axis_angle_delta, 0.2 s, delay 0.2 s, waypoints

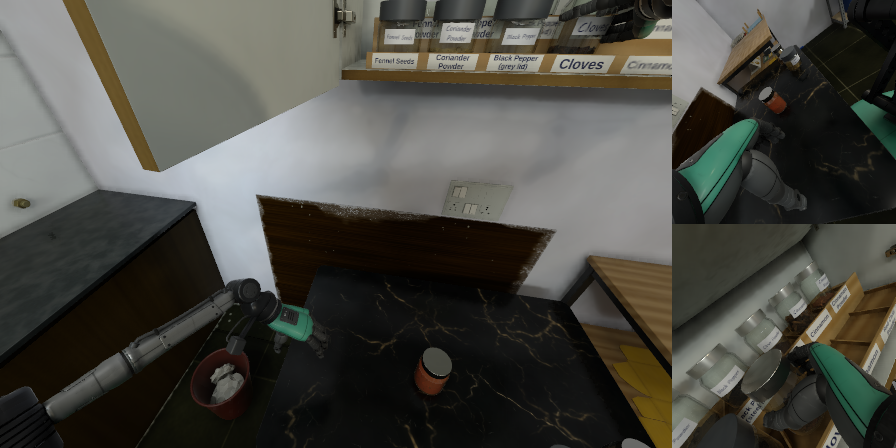R 705 -468 1498, 93 29 -24, 30 -95 2, 74, tips 15 1 125, 20 90 126, 3 91 125, -13 89 122, -27 90 109. L 415 88 851, 0 0 -100, 6 100 0, 90, tips 15 6 124, 21 -99 126, 4 -100 126, -13 -100 122, -27 -96 106. Base. Head 0 36. Camera 95 -1 1468, 81 0 -59, 0 -100 0

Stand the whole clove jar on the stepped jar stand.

right position: -0.1 0.1 -0.2; gripper: 6.0; thumb: 0.2 4.4 -0.6; index: 0.0 -2.4 -0.2; middle: 0.1 -1.3 -0.2; ring: 0.0 -0.7 0.0; little: 0.0 0.0 0.0
left position: -0.1 0.0 0.0; gripper: 8.9; thumb: 0.0 -0.1 0.0; index: 0.0 -0.1 0.0; middle: 0.0 0.0 0.0; ring: 0.0 0.0 0.0; little: -0.1 -0.3 -0.1
base: 0.0 0.0 0.0
